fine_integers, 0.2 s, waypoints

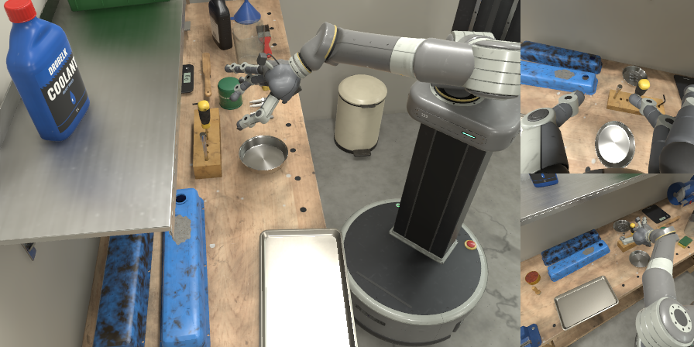R 512 -385 276, 61 -54 -58, -62 -78 8, 79, tips 0 -53 176, 30 124 157, 0 50 178, -30 124 157. Camera 1221 330 1107, -50 -46 -73, -65 76 -4
51226,-38539,27640,23896,-7681,11756,7894,0,-5265,17616,3034,12446,15704,0,4959,17849,-3034,12447,15703

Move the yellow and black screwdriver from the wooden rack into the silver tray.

48187,-43191,25423,23727,-7798,11349,7917,0,-5290,17601,3034,12476,15672,0,5007,17851,-3034,12476,15672
